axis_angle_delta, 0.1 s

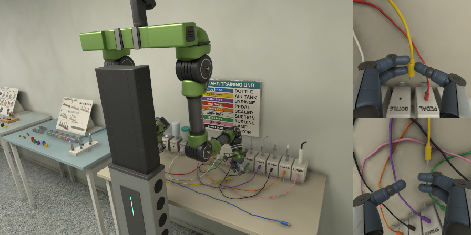R 372 -302 60, 0 0 -100, 67 74 0, 21, tips 0 -20 129, 12 18 131, -12 19 130. L 375 284 69, -1 1 -100, 6 100 1, 7, tips 0 12 128, 12 -12 131, -12 -13 131. Base. Camera -815 -744 866, 77 54 -33, 55 -83 -8

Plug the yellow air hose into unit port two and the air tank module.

right position: 0.0 0.0 0.0; gripper: 2.1; thumb: 0.0 0.0 0.0; index: 0.0 -0.1 0.0; middle: 0.0 0.0 0.0
left position: -0.3 -1.6 -0.1; rotation: -0.99 0.14 -0.09 0.2; gripper: 0.0; thumb: 0.0 -0.5 -0.2; index: 0.0 0.5 -0.2; middle: 0.0 0.5 -0.3
base: 0.2 1.1 0.0
